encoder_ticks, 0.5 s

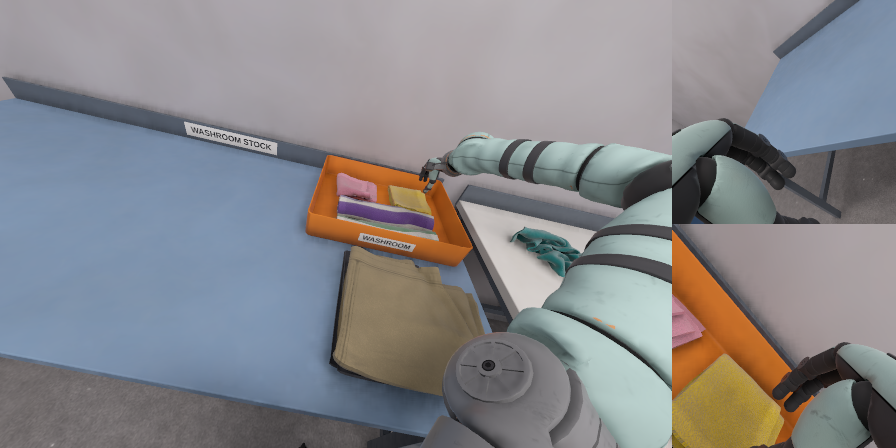R joints 49 124 -59 89 96 -36 58, 469 -693 931, 12 -14 -98, 73 -66 18, 40, tips 12 13 105, 18 66 106, 3 65 105. L joints 91 121 -62 122 107 -59 49, 499 401 1014, 18 0 -98, -98 1 -18, 36, tips 13 -15 105, 17 -63 105, 3 -63 105. Torso joints 127. Base. Head -40 29. Camera 214 -59 1238, 51 -57 -65, -62 -76 19
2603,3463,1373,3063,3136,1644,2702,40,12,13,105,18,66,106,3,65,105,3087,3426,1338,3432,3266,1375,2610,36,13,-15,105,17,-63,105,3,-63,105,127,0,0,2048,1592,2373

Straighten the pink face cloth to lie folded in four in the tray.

2637,3357,1424,2977,3160,1628,2457,28,13,18,105,18,60,106,3,60,105,3087,3426,1338,3431,3265,1375,2609,36,13,-15,105,17,-64,105,3,-63,105,127,0,0,2048,1593,2373
